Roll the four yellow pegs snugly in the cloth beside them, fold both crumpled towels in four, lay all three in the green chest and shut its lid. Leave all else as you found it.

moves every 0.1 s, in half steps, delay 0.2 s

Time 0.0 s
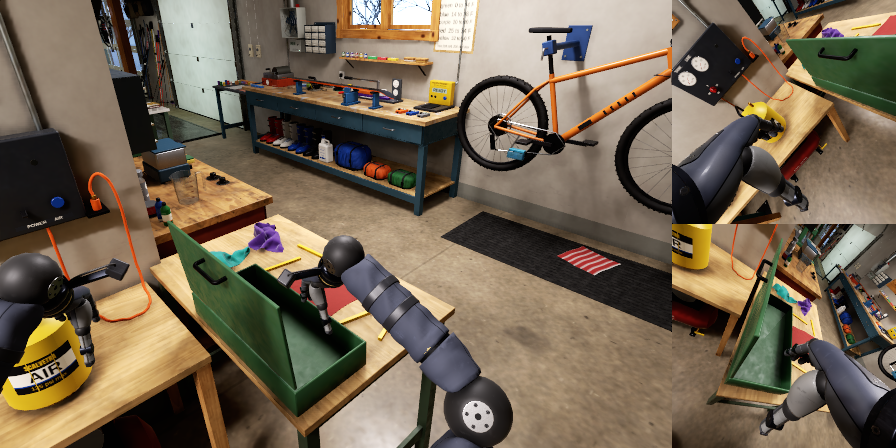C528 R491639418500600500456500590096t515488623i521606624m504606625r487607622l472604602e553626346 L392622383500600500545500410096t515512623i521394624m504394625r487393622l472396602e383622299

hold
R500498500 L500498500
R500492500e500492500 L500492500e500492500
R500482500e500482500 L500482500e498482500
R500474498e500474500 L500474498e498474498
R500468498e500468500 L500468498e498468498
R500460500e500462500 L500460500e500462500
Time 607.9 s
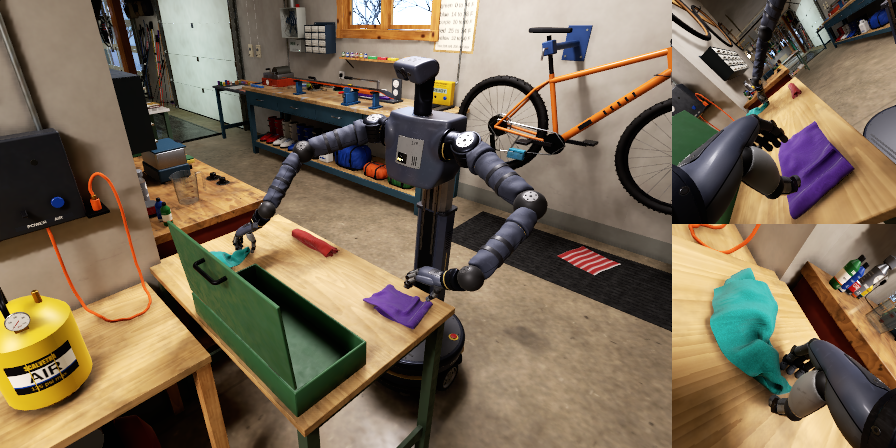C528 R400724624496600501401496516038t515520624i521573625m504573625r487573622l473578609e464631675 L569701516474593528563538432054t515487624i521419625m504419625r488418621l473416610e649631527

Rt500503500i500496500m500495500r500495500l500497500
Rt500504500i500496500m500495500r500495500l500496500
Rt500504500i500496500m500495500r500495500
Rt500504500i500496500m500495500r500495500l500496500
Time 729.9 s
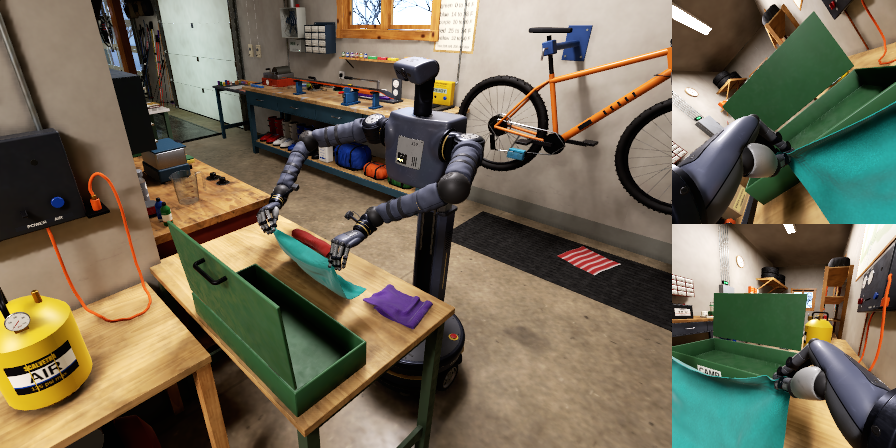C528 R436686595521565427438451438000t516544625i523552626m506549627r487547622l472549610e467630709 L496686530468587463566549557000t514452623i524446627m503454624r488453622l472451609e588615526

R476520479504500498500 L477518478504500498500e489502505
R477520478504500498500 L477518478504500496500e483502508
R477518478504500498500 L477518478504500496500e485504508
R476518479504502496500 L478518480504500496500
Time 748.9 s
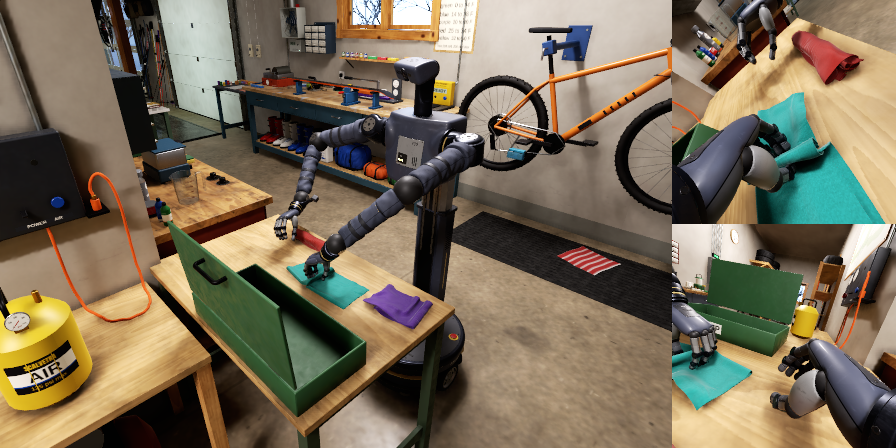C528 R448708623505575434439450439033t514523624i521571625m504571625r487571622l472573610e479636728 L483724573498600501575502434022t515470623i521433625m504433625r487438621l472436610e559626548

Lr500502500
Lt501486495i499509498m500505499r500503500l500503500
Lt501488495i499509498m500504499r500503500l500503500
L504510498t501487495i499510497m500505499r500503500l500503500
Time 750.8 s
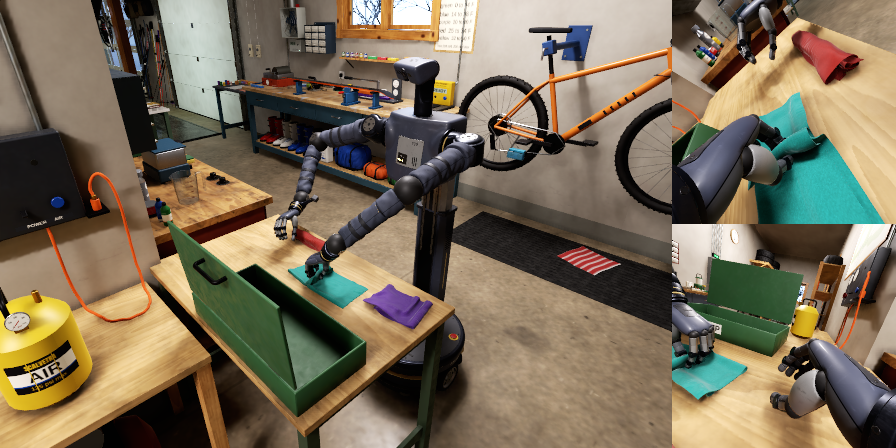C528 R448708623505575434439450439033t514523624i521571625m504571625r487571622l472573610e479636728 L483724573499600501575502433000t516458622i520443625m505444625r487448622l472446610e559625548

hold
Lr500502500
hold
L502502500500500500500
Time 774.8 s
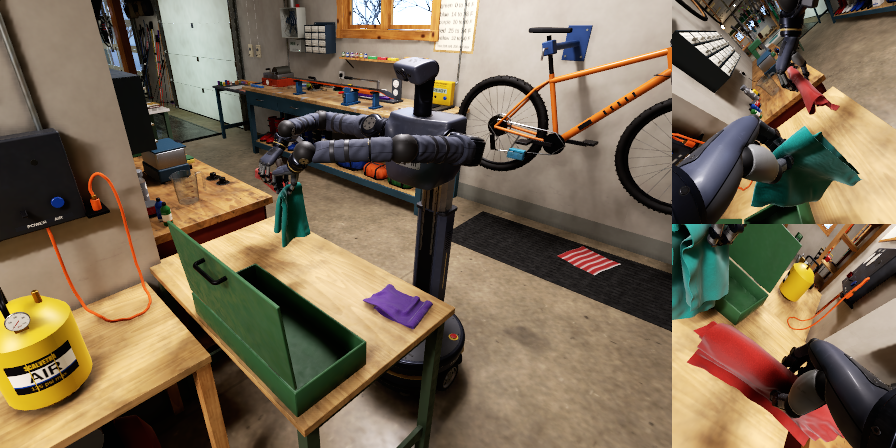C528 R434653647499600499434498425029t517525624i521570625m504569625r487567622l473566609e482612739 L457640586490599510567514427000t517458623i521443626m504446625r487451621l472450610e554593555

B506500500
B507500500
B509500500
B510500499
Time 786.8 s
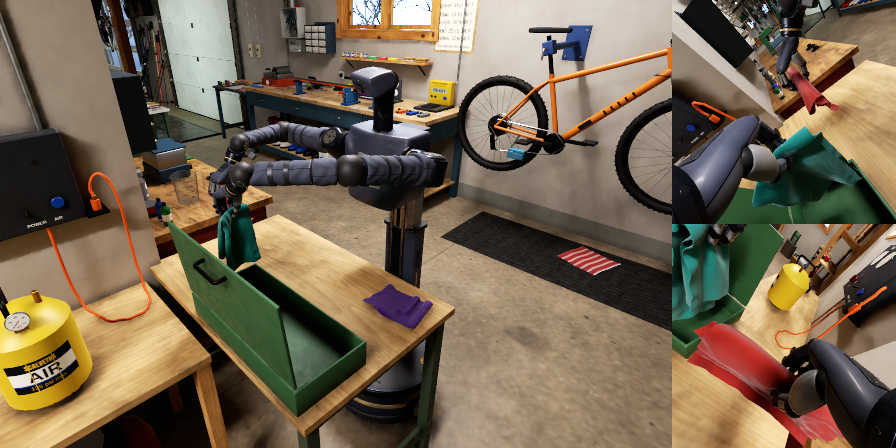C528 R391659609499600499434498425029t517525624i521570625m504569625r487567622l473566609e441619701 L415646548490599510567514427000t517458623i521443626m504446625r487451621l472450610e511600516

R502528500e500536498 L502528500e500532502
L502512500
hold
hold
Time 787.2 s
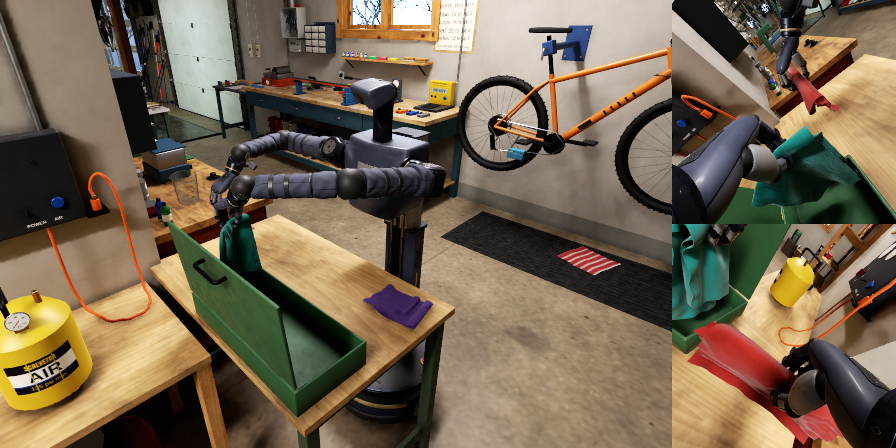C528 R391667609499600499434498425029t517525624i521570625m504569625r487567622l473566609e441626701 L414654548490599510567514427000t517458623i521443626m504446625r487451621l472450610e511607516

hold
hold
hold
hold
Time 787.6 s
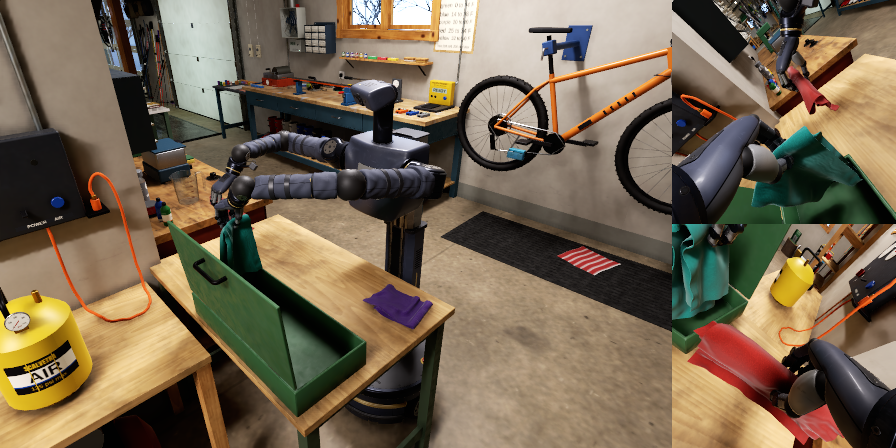C528 R391666609499600499434498425029t517525624i521570625m504569625r487567622l473566609e441626701 L414654548490599510567514427000t517458623i521443626m504446625r487451621l472450610e511607516

hold
hold
hold
hold
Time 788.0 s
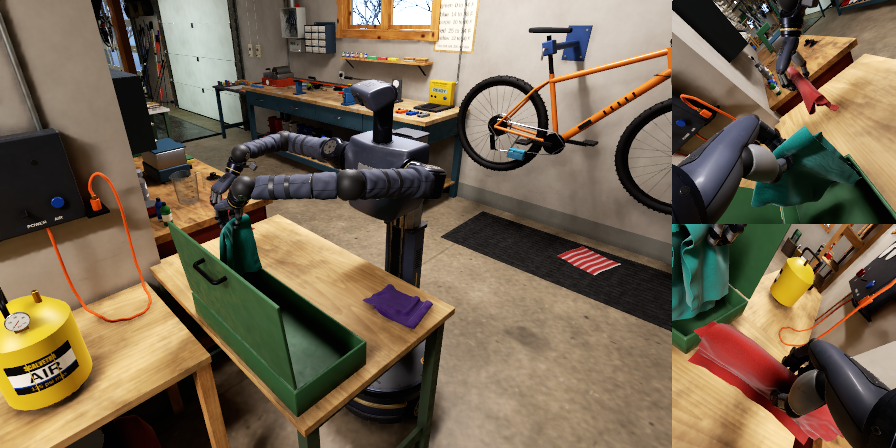C528 R391666609499600499434498425029t517525624i521570625m504569625r487567622l473566609e441626701 L414654548490599510567514427000t517458623i521443626m504446625r487451621l472450610e511607516

hold
L498500498
L494502499502500502500
L488508499504500504500e494526501
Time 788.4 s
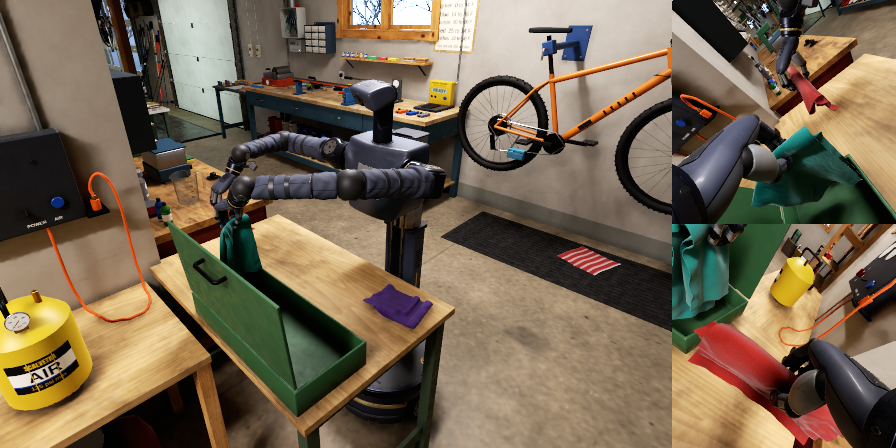C528 R391666609499600499434498425029t517525624i521570625m504569625r487567622l473566609e441626701 L414654548490599510567514427000t517458623i521443626m504446625r487451621l472450610e511607517

L483512496504500504500e492532505
L483516494504498504500e492532505
L488516497505498506500
L492518501505500506500
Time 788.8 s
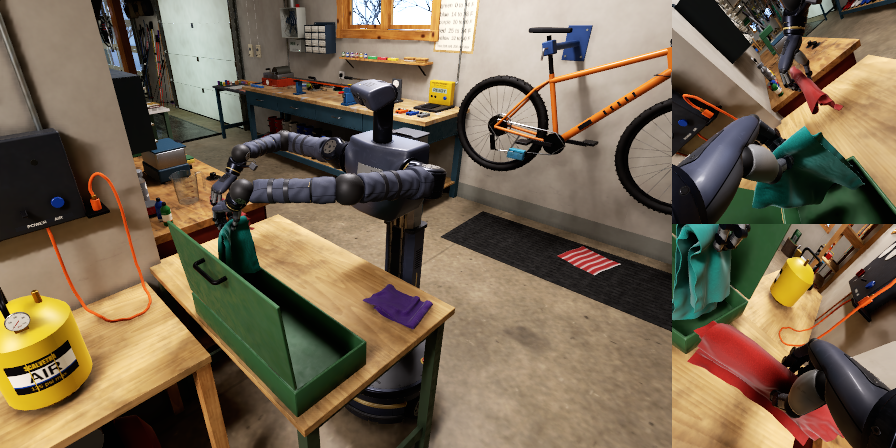C528 R391666609499600499434498425029t517525624i521570625m504569625r487567622l473566609e441626701 L411656547488598514567518428000t517458623i521443626m504446625r487451621l472450610e509613518

L496520500
L498522502502500502500
L500524502502500502500
L500528502502500502500
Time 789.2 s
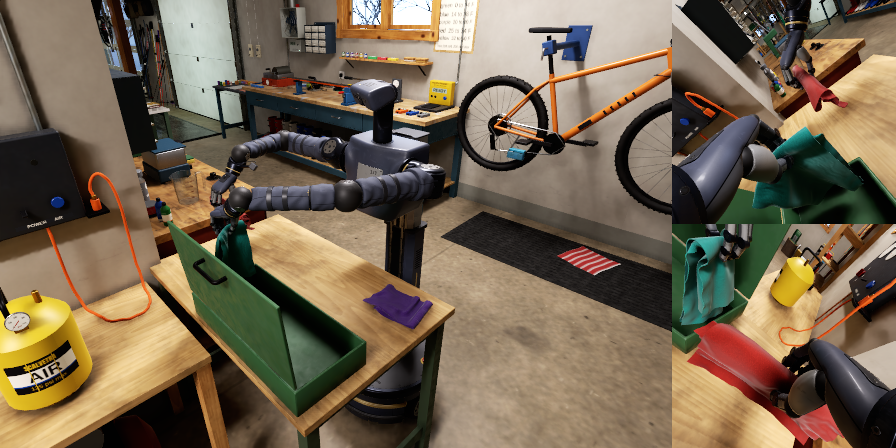C528 R391666609499600499434498425029t517525624i521570625m504569625r487567622l473566609e441626701 L409661547485598516566522428000t517458623i521443626m504446625r487451621l472450610e509617517

L500528500502500504500
L500526500
L500524500502500502500
L500524500502500502500
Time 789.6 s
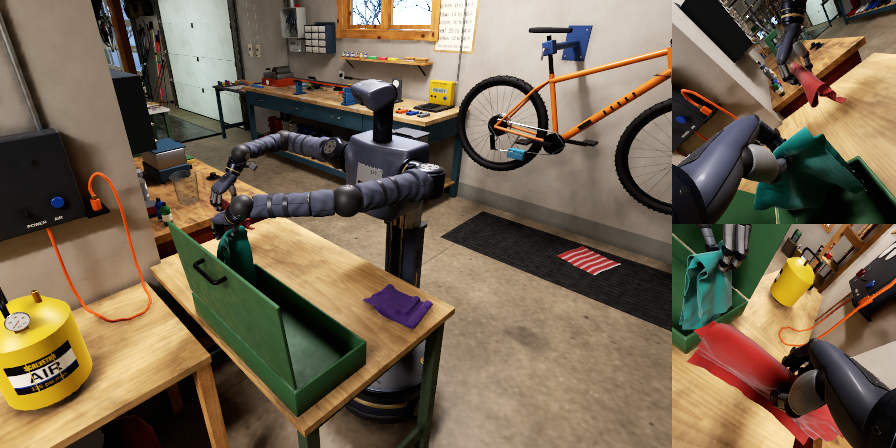C528 R391666609499600499434498425029t517525624i521570625m504569625r487567622l473566609e441626701 L409667548483597518566524429000t517458623i521443626m504446625r487451621l472450610e509621516

L502524500502500502500
L506524495502500502500
L509522491502500502500
L511522489502500502500
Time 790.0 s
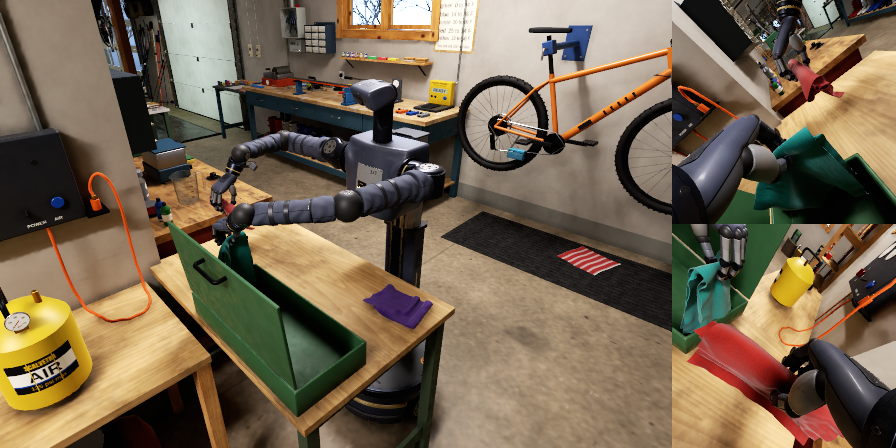C528 R391666609499600499434498425029t517525624i521570625m504569625r487567622l473566609e441626701 L409671548482597519566526429000t517458623i521443626m504446625r487451621l472450610e510624515

L511520489502500504500
L513520489
L513520487502500502500
L513518487502500502500
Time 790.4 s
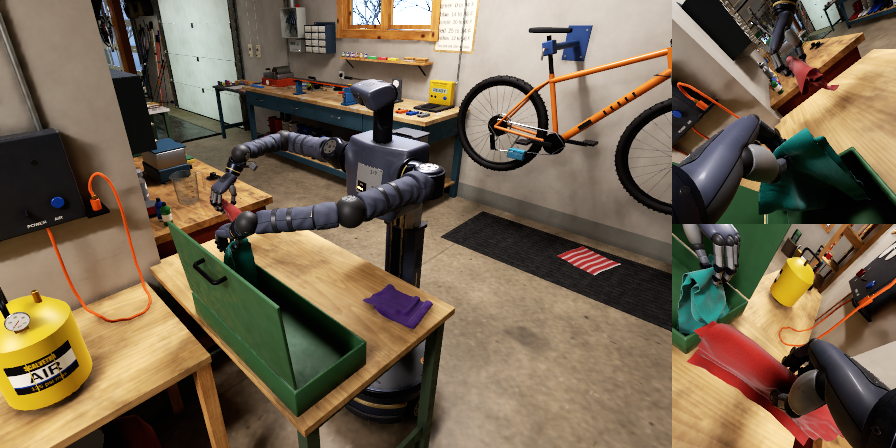C528 R391666609499600499434498425029t517525624i521570625m504569625r487567622l473566609e441626701 L412677545480596521565528430000t517458623i521443626m504446625r487451621l472450610e513628512

L513518487502500502500
L513518489502500502500
L515518486502500502500
L515516486502500502500
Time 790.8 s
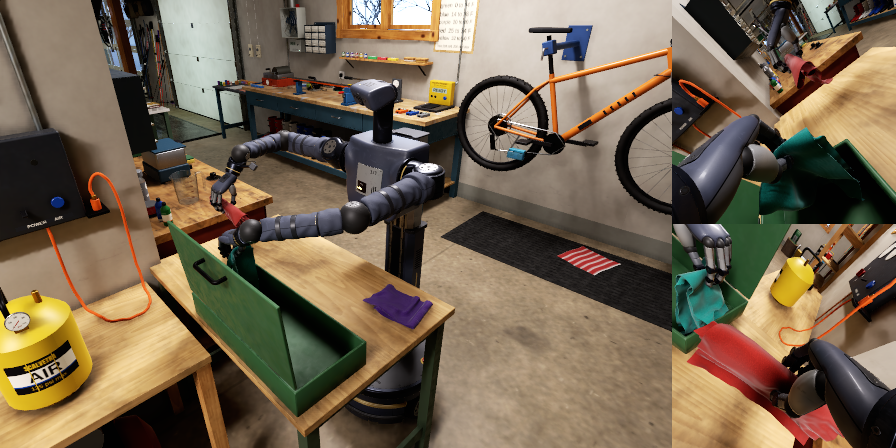C528 R391666609499600499434498425029t517525624i521570625m504569625r487567622l473566609e441626701 L414680543479595522565530430000t517458623i521443626m504446625r487451621l472450610e515631509

L513514487502500502500
L509508491
L506504495
hold
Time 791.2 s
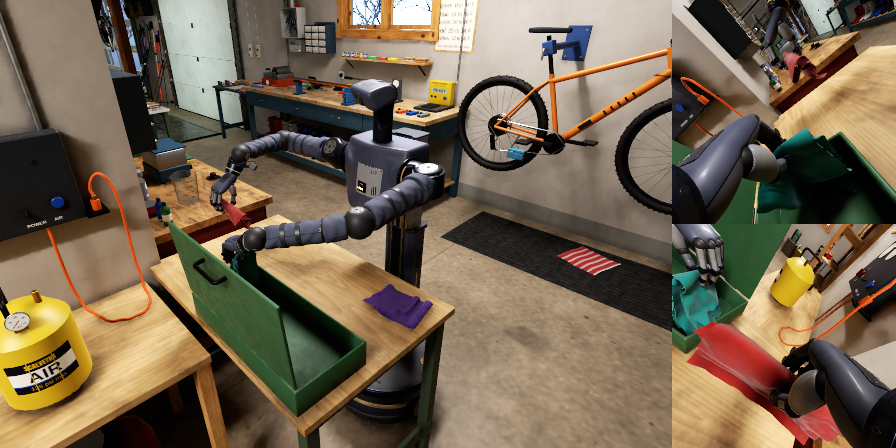C528 R391666609499600499434498425029t517525624i521570625m504569625r487567622l473566609e441626701 L417684540478595523565532431000t517458623i521443626m504446625r487451621l472450610e518633506

hold
hold
hold
hold
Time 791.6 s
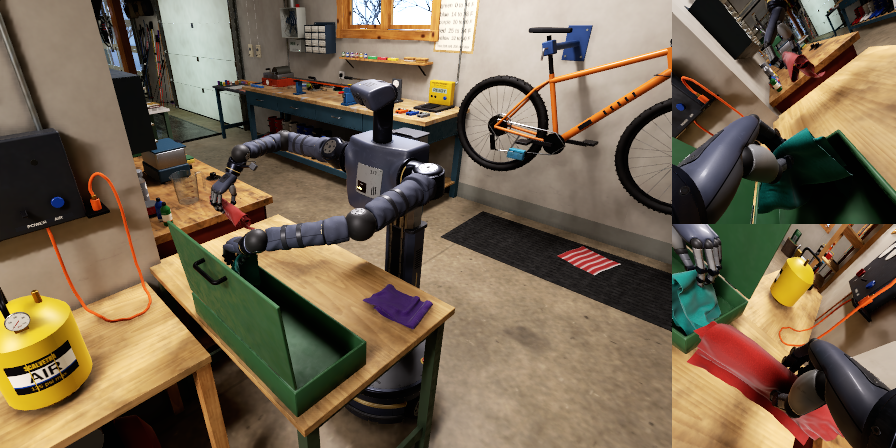C528 R391666609499600499434498425029t517525624i521570625m504569625r487567622l473566609e441626701 L417684540478595523564532431000t517458623i521443626m504446625r487451621l472450610e518633506

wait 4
L500496500
L498492500
L498486502
L496480504
L495476507502500500500
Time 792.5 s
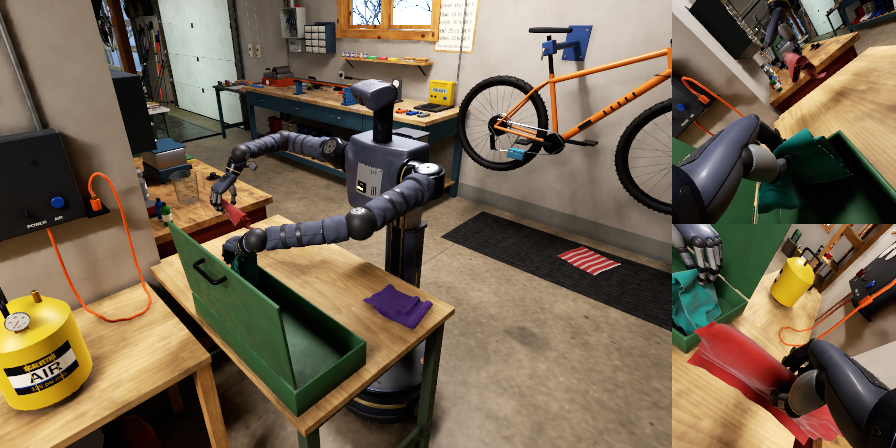C528 R391666609499600499434498425029t517525624i521570625m504569625r487567622l473566609e441626701 L416682540478595523564532431000t517458623i521443626m504446625r487451621l472450610e518632506

L493476509
L491478511
L491480511
L491480511500500502500
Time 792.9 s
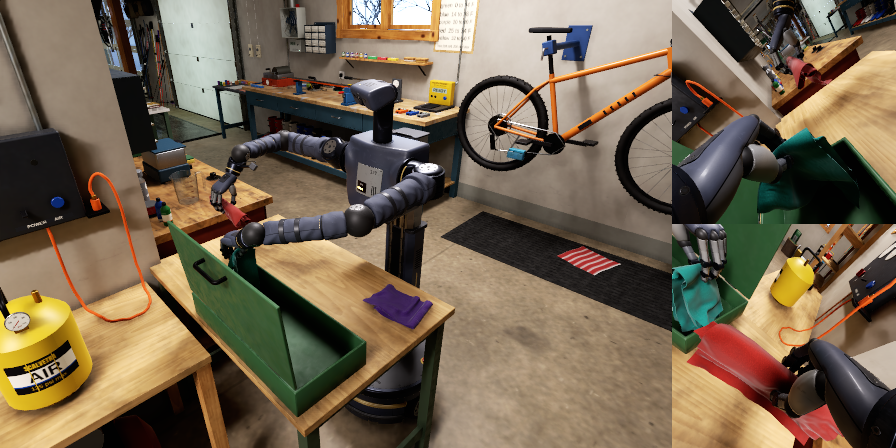C528 R391666609499600499434498425029t517525624i521570625m504569625r487567622l473566609e441626701 L415677542478595524564533431000t517458623i521443626m504446625r487451621l472450610e517630507

L489482511
L487484513
L486484516502500502500
L486486516
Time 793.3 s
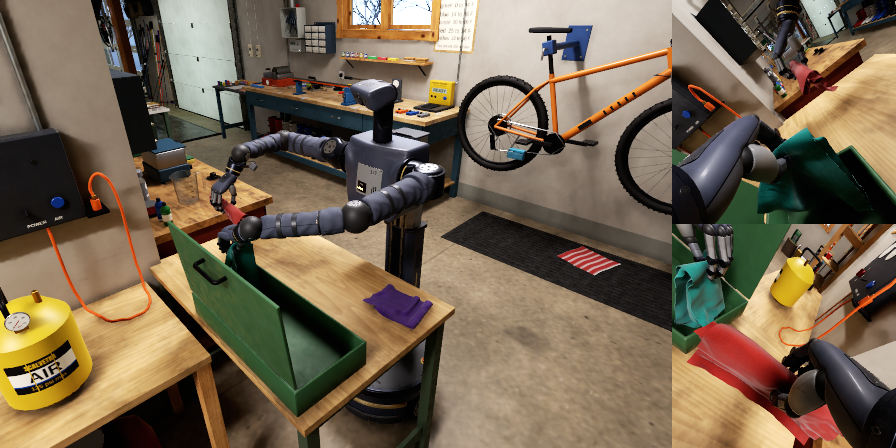C528 R391666609499600499434498425029t517525624i521570625m504569625r487567622l473566609e441626701 L412673545477594525564533431000t517458623i521443626m504446625r487451621l472450610e515628509

L487488513
L491492511
L495494507
hold
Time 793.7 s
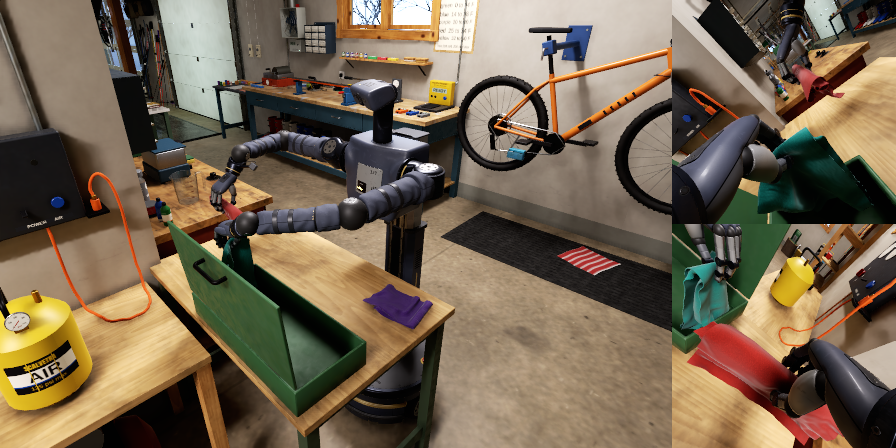C528 R391666609499600499434498425029t517525624i521570625m504569625r487567622l473566609e441626701 L409671547477594525564534431000t517458623i521443626m504446625r487451621l472450610e512627512

hold
hold
hold
hold
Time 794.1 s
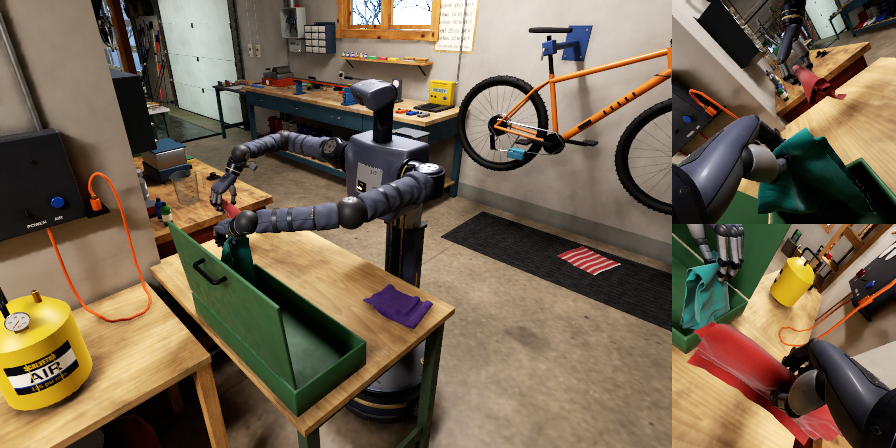C528 R391666609499600499434498425029t517525624i521570625m504569625r487567622l473566609e441626701 L409671547477594525564534431000t517458623i521443626m504446625r487451621l472450610e512627513

hold
hold
hold
hold
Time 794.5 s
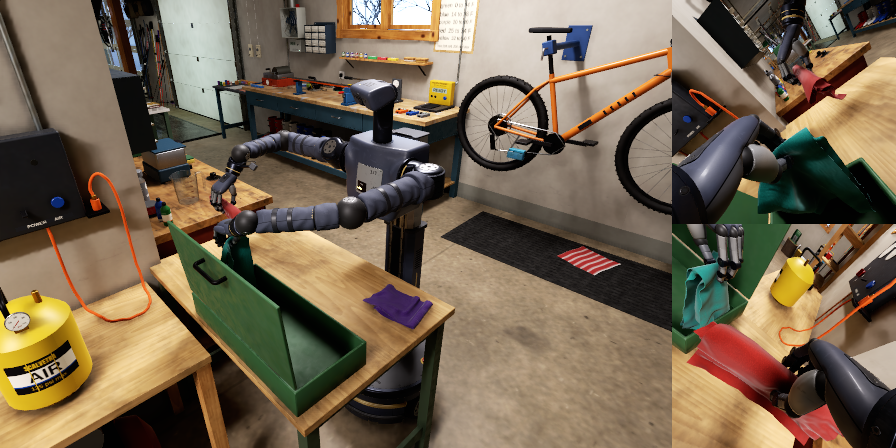C528 R391666609499600499434498425029t517525624i521570625m504569625r487567622l473566609e441626701 L409671548477594525564534431000t517458623i521443626m504446625r487451621l472450610e512627513

L502502500
L502506498
L504514496502500502500
L506518495
L509520493
L511518491500500502500
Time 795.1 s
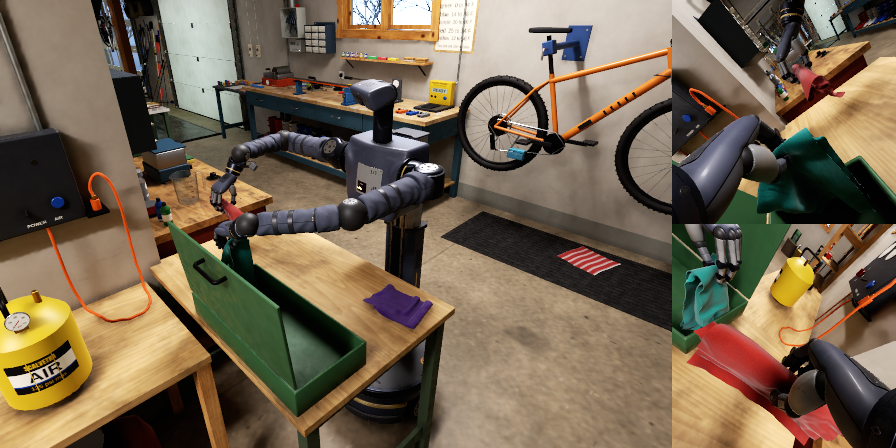C528 R391666609499600499434498425029t517525624i521570625m504569625r487567622l473566609e441626701 L410674547476594526564535432000t517458623i521443626m504446625r487451621l472450610e513629512

L511514489
L513508489502500502500
L515504486
L516504482
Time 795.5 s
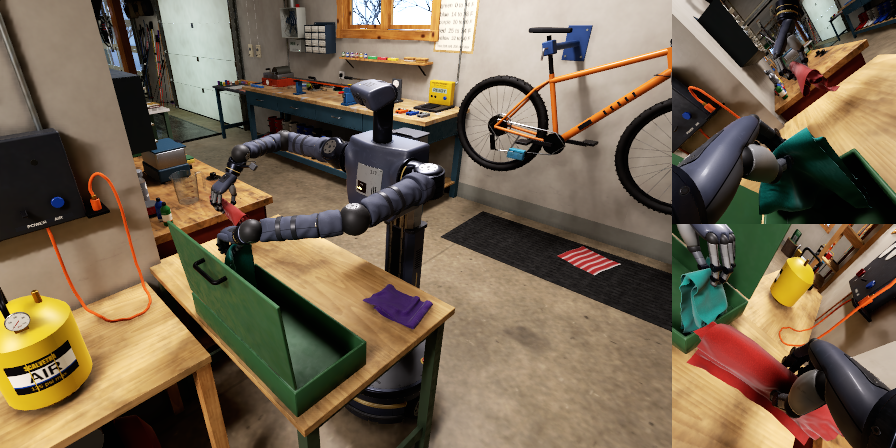C528 R391666609499600499434498425029t517525624i521570625m504569625r487567622l473566609e441626701 L412677545475593527563536432000t517458623i521443626m504446625r487451621l472450610e515631509

L518504482
L518504480
L518504480
L520502480
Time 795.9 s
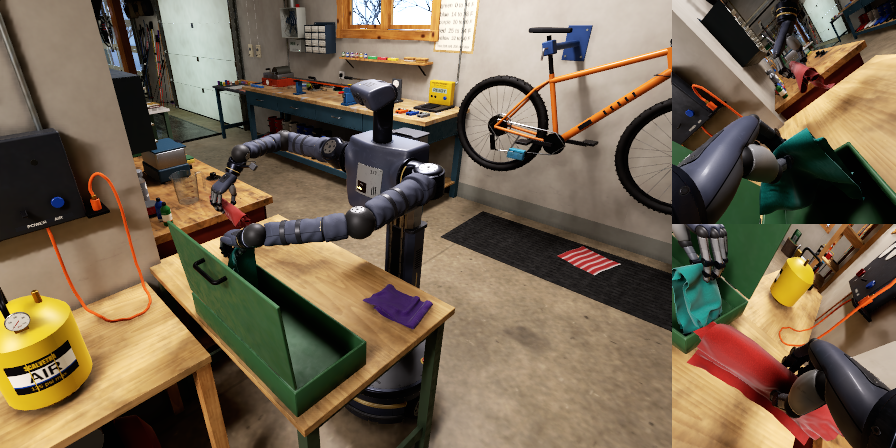C528 R391666609499600499434498425029t517525624i521570625m504569625r487567622l473566609e441626701 L416678540475593527563537432000t517458623i521443626m504446625r487451621l472450610e519632505

L518502482502502502500
L518504480e517516486
L518506482
L518506482
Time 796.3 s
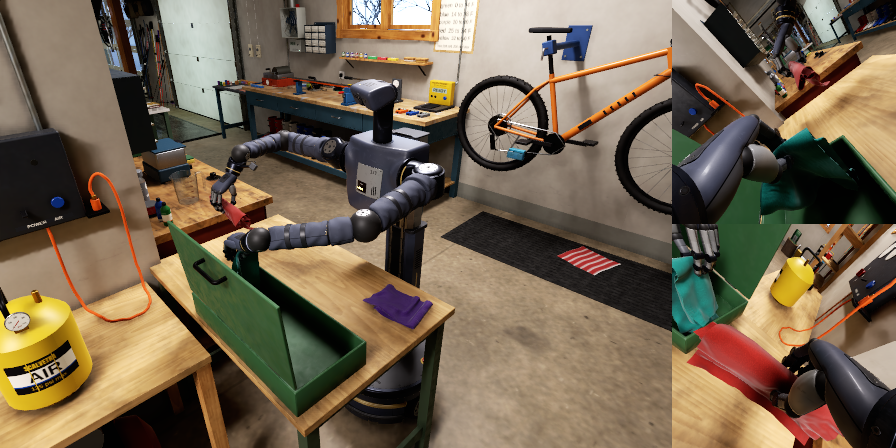C528 R391666609499600499434498425029t516525624i521570625m504569625r487567622l473566609e441626701 L419679537474592528563538432000t517457623i521443626m504446625r487451621l472450610e523634502

L516504484
L516504482
L516506482502500500500
L518506482502500502500
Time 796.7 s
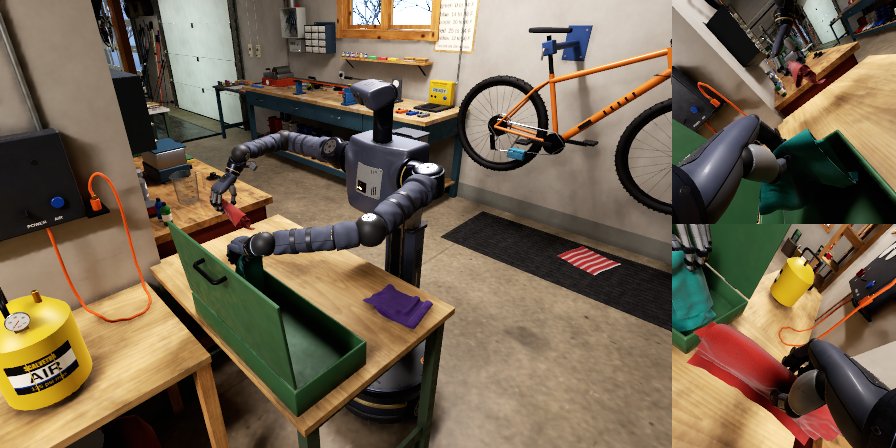C528 R391666609499600499434498425029t516525624i521570625m504569625r487567622l473566609e441626701 L423680532474592528563538432000t517457623i521443626m504446625r487451621l472450610e526635499

L518506482
L516506484
L514508484
L514510484
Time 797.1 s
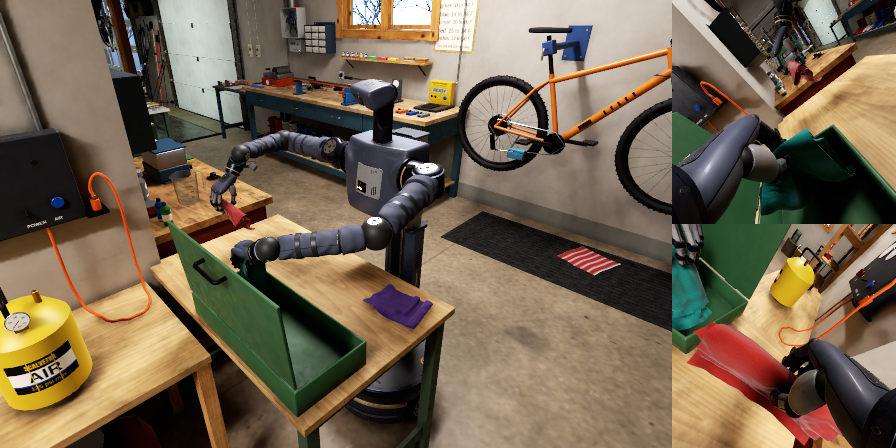C528 R391666609499600499434498425029t516525624i521570625m504569625r487567622l473566609e441626701 L427682529474592529562539432000t517457623i521443626m504446625r487451621l472450610e530636496

L514510484
L513510487
L509508491
L506504495
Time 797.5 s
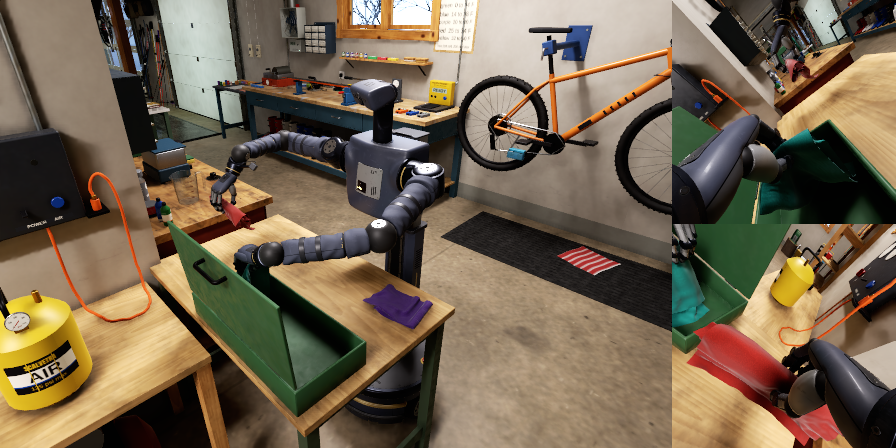C528 R391666609499600499434498425029t516525624i521570625m504569625r487567622l473566609e441626701 L429684526474592529562539432000t517457623i521443626m504446625r487451621l472450610e532638495

hold
L502500500
hold
hold
hold
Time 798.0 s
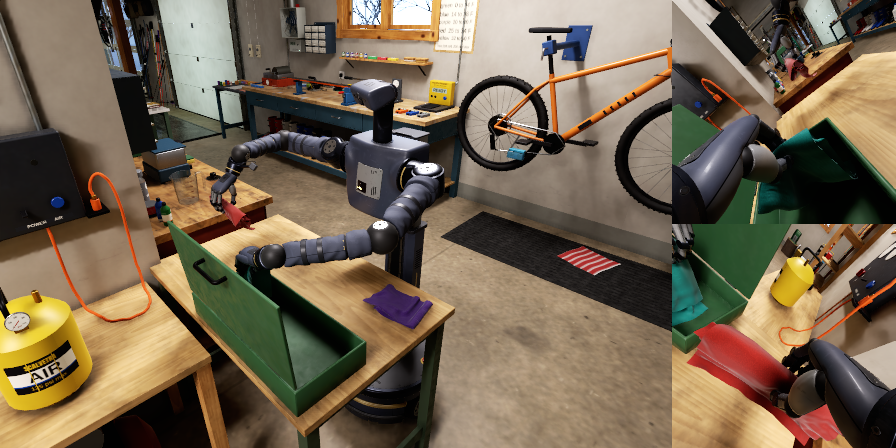C528 R391666609499600499434498425029t516525624i521570625m504569625r487567622l473566609e441626701 L430684525474592529562539432000t517457623i521443626m504446625r487451621l472450610e533638494

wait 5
L498500502
L496500504
L491500509
L487498513
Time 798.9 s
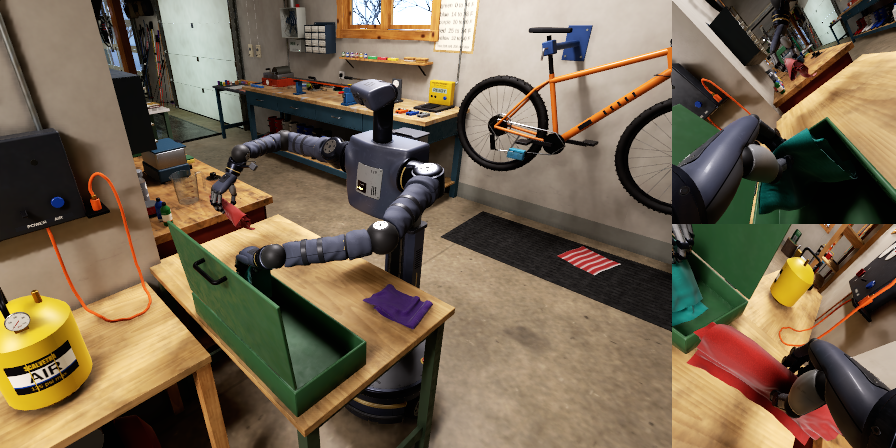C528 R391666609499600499434498425029t516525624i521570625m504569625r487567622l473566609e441626701 L430684526474592529562539432000t517457623i521443626m504446625r487451621l472450610e533638495

L486498518500498500500
L486500518
L484500518
L484500518
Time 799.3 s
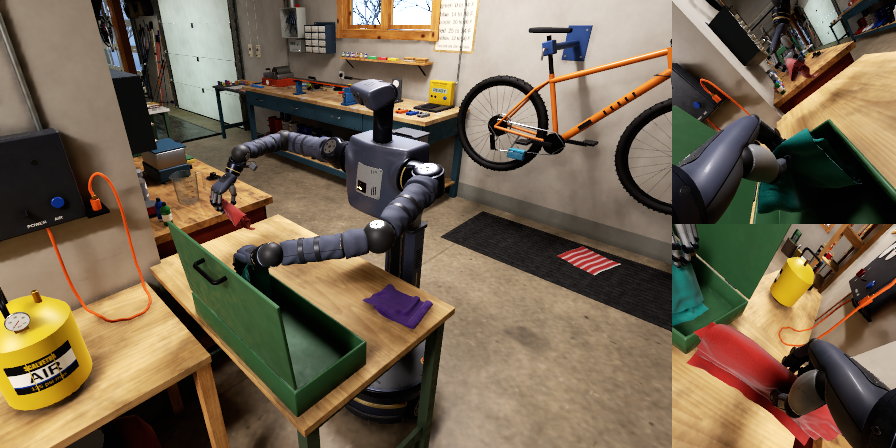C528 R391666609499600499434498425029t516525624i521570625m504569625r487567622l473566609e441626701 L427684529474592529563539433000t517457623i521443626m504446625r487451621l472450610e530638497

L484502518
L486504516
L488506515
L487506513
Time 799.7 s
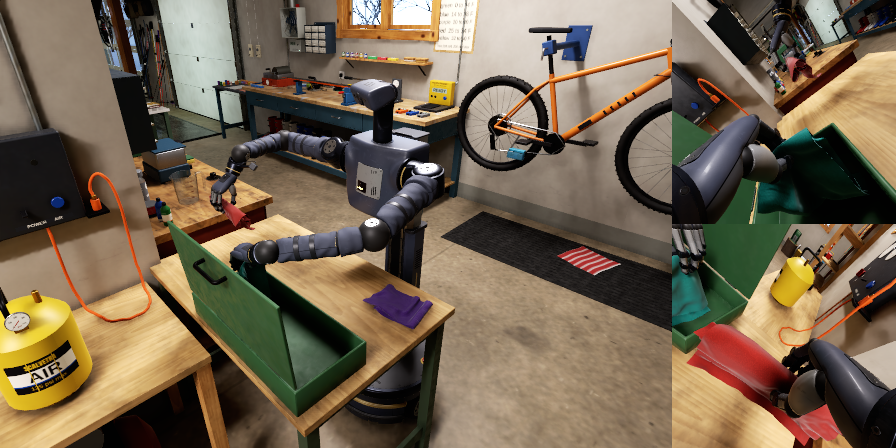C528 R391666609499600499434498425029t516525624i521570625m504569625r487567622l473566609e441626701 L423685533474592529563539433000t517457623i521443626m504446625r487451621l472450610e526638500

L491506511
L495504507
hold
hold
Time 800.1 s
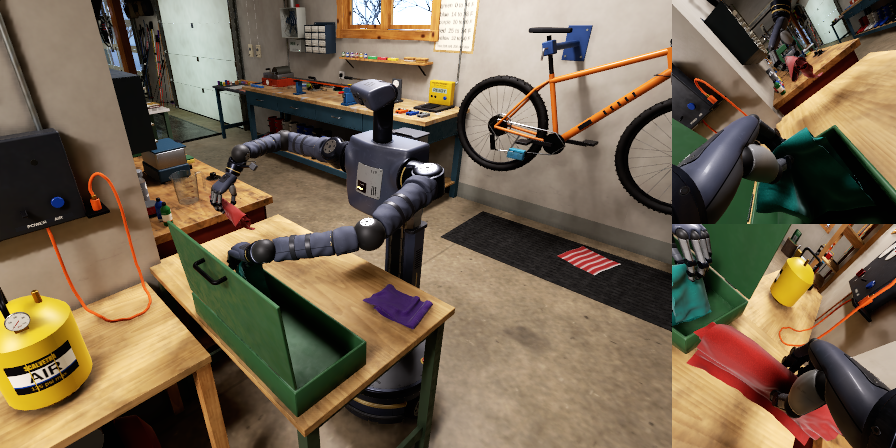C528 R391666609499600499434498425029t516525624i521570625m504569625r487567622l473566609e441626701 L421686535474592529563539433000t517457623i521443626m504446625r487451621l472450610e524639502

hold
hold
hold
hold
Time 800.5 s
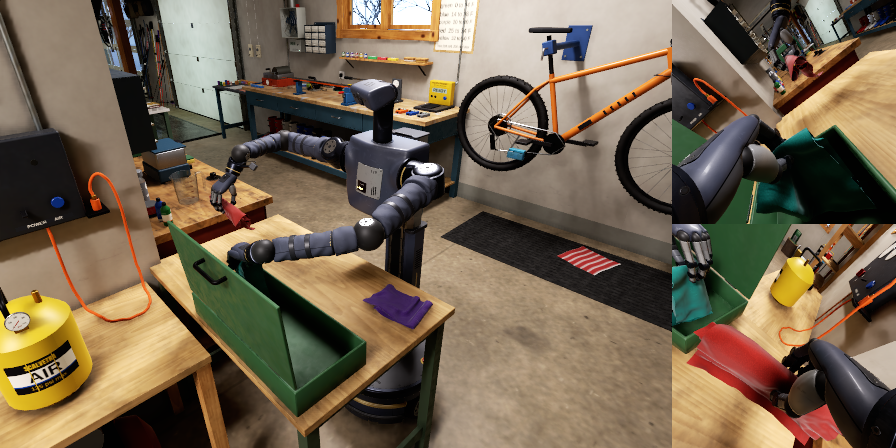C528 R391666609499600499434498425029t516525624i521570625m504569625r487567622l473566609e441626701 L421686535473592529563539433000t517457623i521443626m504446625r487451621l472450610e524639502

hold
hold
hold
hold
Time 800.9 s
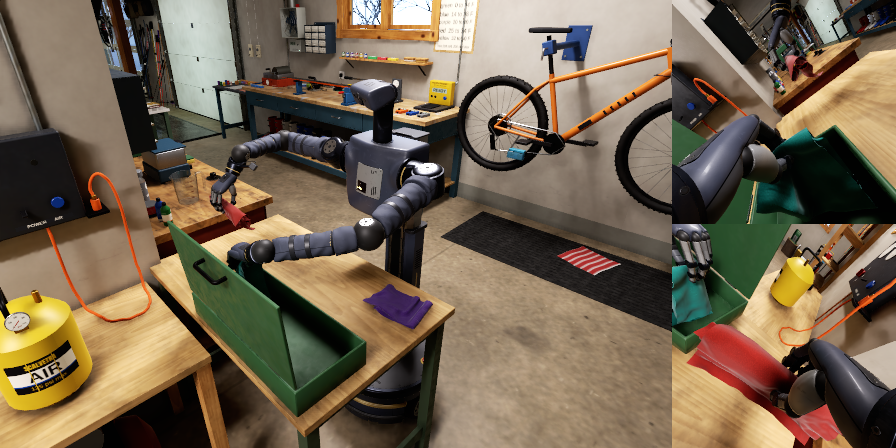C528 R391666609499600499434498425029t516525624i521570625m504569625r487567622l473566609e441626701 L421686535473592529563539433000t517457623i521443626m504446625r487451621l472450610e524639502

L500502500
L500506500
L500510502
L502514502500500502500
L504514500
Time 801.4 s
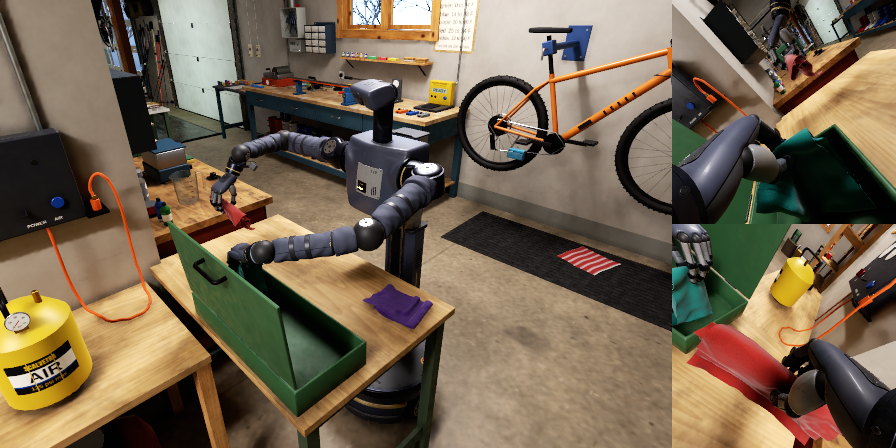C528 R391666609499600499434498425029t516525624i521570625m504569625r487567622l473566609e441626701 L421688535473592529563539433000t517457623i521443626m504446625r487451621l472450610e524640502

L505512493
L509510489
L514508484502500502500
L516506484
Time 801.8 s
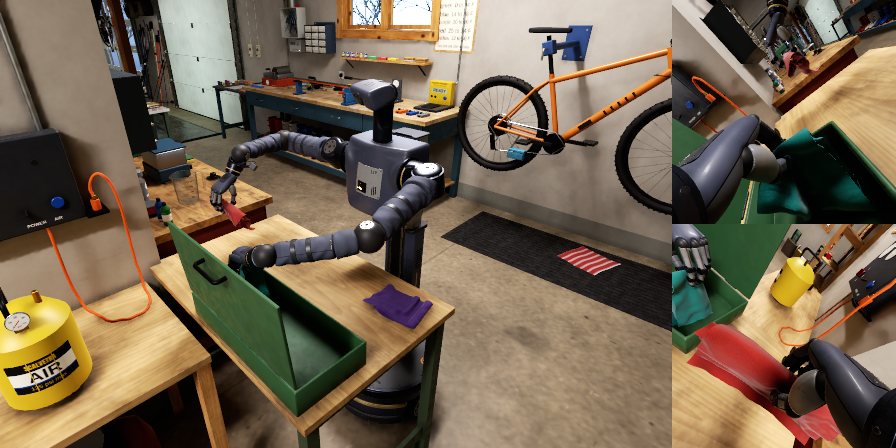C528 R391666609499600499434498425029t516525624i521570625m504569625r487567622l473566609e441626701 L422690534473592529563540433000t517457623i521443626m504446625r487451621l472450610e525642501

L516508484
L514510484
L514510484502500502500
L513510489
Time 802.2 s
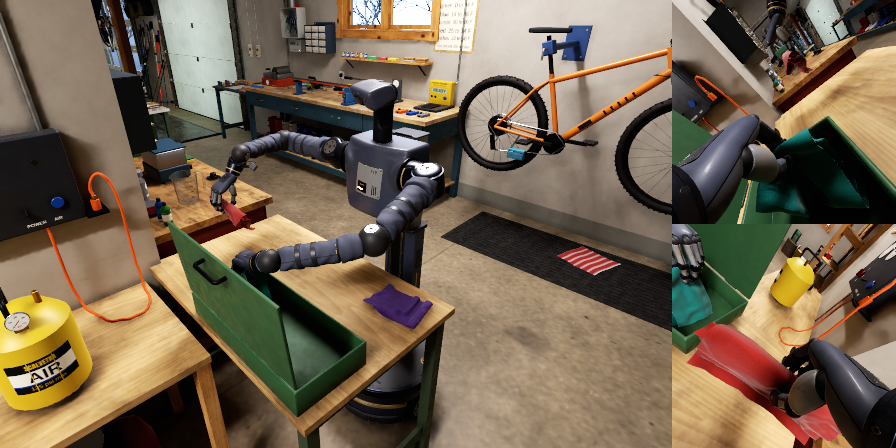C528 R391666609499600499434498425029t516525624i521570625m504569625r487567622l473566609e441626701 L425692530472591530562541433000t517457623i521443626m504446625r487451621l472450610e528643499

L513512489502502502500
L513512487
L513512487502500502500
L511512489
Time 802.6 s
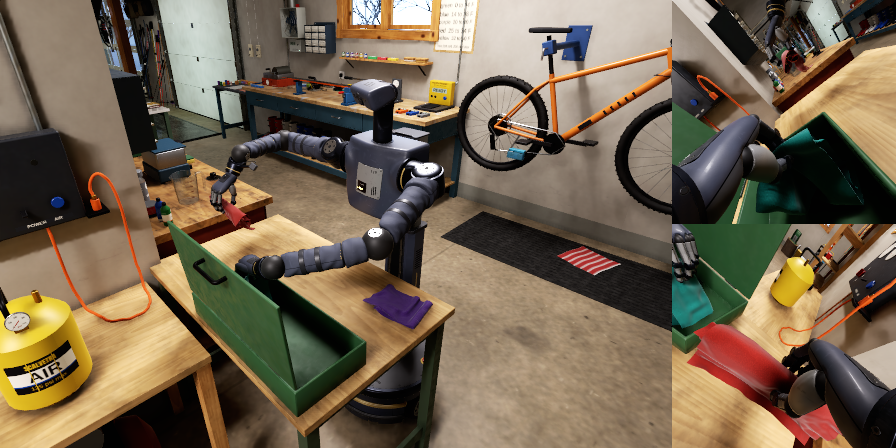C528 R391666609499600499434498425029t516525624i521570625m504569625r487567622l473566609e441626701 L428695528471590531561543433000t517457623i521443626m504446625r487451621l472450610e531646498

L511514489
L511514487502500502500
L511514489
L511514489502500502500
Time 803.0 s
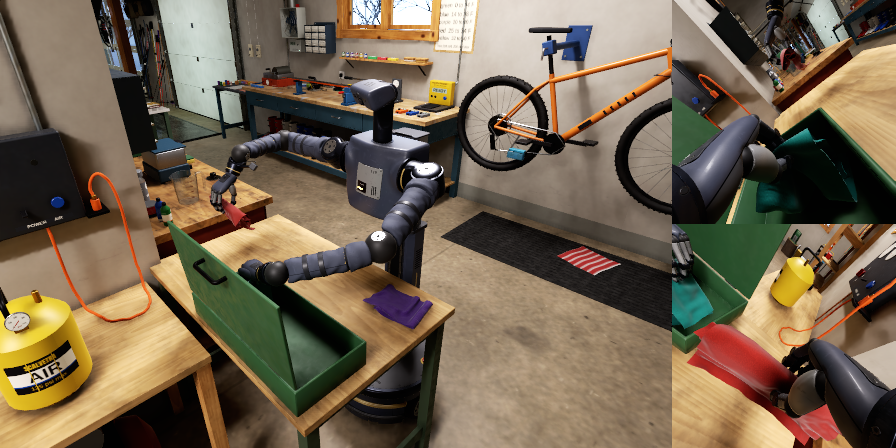C528 R391666609499600499434498425029t516525624i521570625m504569625r487567622l473566609e441626701 L430698525470590533561545434000t517457623i521443626m504446625r487451621l472450610e533648497

L511512489502500502500
L511514489502500502500
L511516491502500502500
L511516489502500502500
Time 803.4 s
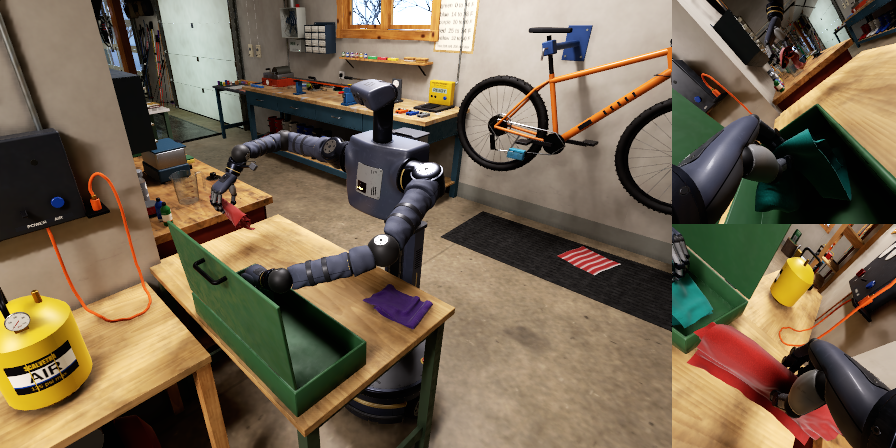C528 R391666609499600499434498425029t516525624i521570625m504569625r487567622l473566609e441626701 L432701523469589534560546435000t517457623i521443626m504446625r487451621l472450610e535651497

L509516489502500502500
L509516491502500502500
L507514493
L505508493500500502500
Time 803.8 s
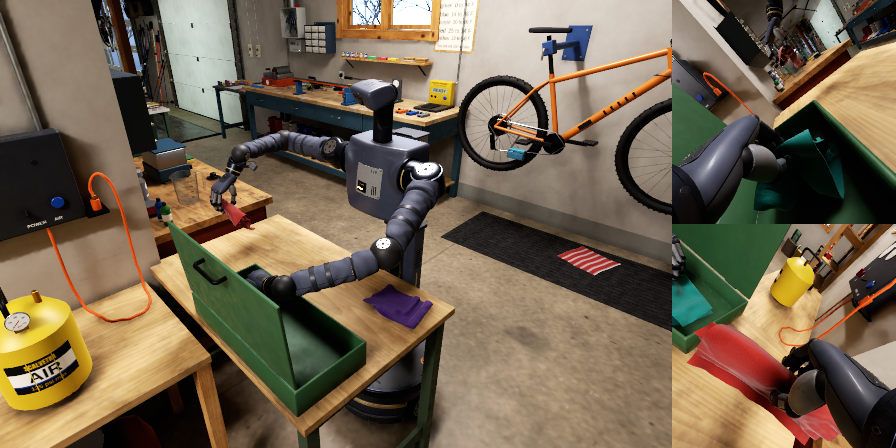C528 R391666609499600499434498425029t516525624i521570625m504569625r487567622l473566609e441626701 L434705521467588535560548436000t517457623i521443626m504446625r487451621l472450610e537654497

L504504498
hold
hold
L500500500
